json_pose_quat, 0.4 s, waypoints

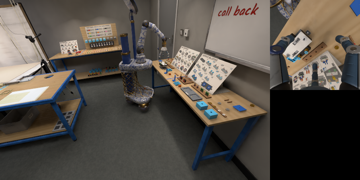R 392 116 858, 0 1 -100, 78 63 0, 124, tips 0 -70 147, 61 35 147, -60 35 147. Base. Camera 429 -1674 1392, -25 81 -53, 97 24 -9
{"arm": {"position": [0.392, 0.116, 0.858], "rotation": [0.003, -0.432, -0.902, -0.004], "gripper": 0.124, "thumb": [0.000, -0.070, 0.147], "index": [0.061, 0.035, 0.147], "middle": [-0.060, 0.035, 0.147]}, "base": [0.000, 0.000, 0.000]}

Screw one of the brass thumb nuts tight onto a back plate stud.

{"arm": {"position": [0.426, 0.160, 0.836], "rotation": [0.001, -0.349, -0.937, -0.007], "gripper": 0.096, "thumb": [0.000, -0.060, 0.147], "index": [0.046, 0.027, 0.147], "middle": [-0.044, 0.025, 0.147]}}
